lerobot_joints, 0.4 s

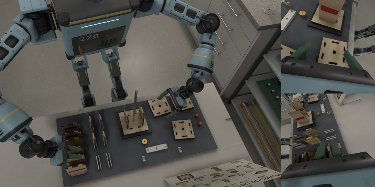R joints 118 49 -127 79 -23 44 -91, 572 -252 174, 13 70 -70, 98 -18 1, 22. L joints 91 58 -107 92 -47 42 -92, 442 233 64, -3 -70 -71, -100 4 0, 110. Torso joints 447. Base. Camera 984 -207 1250, -47 25 -84, 38 92 7
{"right_j1.pos": 117.8, "right_j2.pos": 48.6, "right_j3.pos": -126.8, "right_j4.pos": 78.5, "right_j5.pos": -22.6, "right_j6.pos": 43.9, "right_j7.pos": -91.1, "right_grip.pos": 20, "left_j1.pos": 91.4, "left_j2.pos": 58.1, "left_j3.pos": -106.7, "left_j4.pos": 92.2, "left_j5.pos": -47.3, "left_j6.pos": 41.9, "left_j7.pos": -91.5, "left_grip.pos": 100, "t1.pos": 447.3, "forward.pos": 0.0, "left.pos": 0.0, "turn_left.pos": 0.0}

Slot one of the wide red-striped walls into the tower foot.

{"right_j1.pos": 113.2, "right_j2.pos": 49.3, "right_j3.pos": -123.3, "right_j4.pos": 74.2, "right_j5.pos": -28.3, "right_j6.pos": 49.6, "right_j7.pos": -92.2, "right_grip.pos": 20, "left_j1.pos": 91.1, "left_j2.pos": 57.9, "left_j3.pos": -106.7, "left_j4.pos": 91.9, "left_j5.pos": -47.2, "left_j6.pos": 41.9, "left_j7.pos": -91.7, "left_grip.pos": 100, "t1.pos": 448.4, "forward.pos": 0.0, "left.pos": 0.0, "turn_left.pos": 0.0}
